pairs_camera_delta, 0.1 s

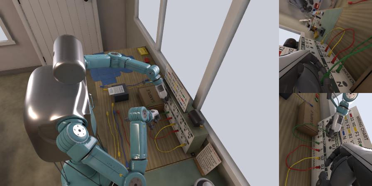R 90 178 974, 31 77 56, 47 -63 62, 7, tips 18 31 107, 18 63 108, 6 44 74. L 171 50 1191, 35 55 76, -32 -69 65, 2, tips 17 -34 106, 18 -57 107, 7 -45 63. Base. Camera 1800, 3 -68 -73

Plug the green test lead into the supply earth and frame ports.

R: position x=+0 y=+0 z=+0 grip=-1 thumb thumb_x=+0 thumb_y=+1 thumb_z=+0 index index_x=+0 index_y=+0 index_z=+0 middle middle_x=+0 middle_y=+0 middle_z=+0 | L: position x=+1 y=-1 z=+1 rotation rx=+0.1 ry=-0.2 rz=+0.2 grip=-2 thumb thumb_x=+1 thumb_y=-10 thumb_z=-4 index index_x=+2 index_y=+10 index_z=-6 middle middle_x=+0 middle_y=+0 middle_z=+0 | base forward=+0 left=+0 turn_left=+0.0
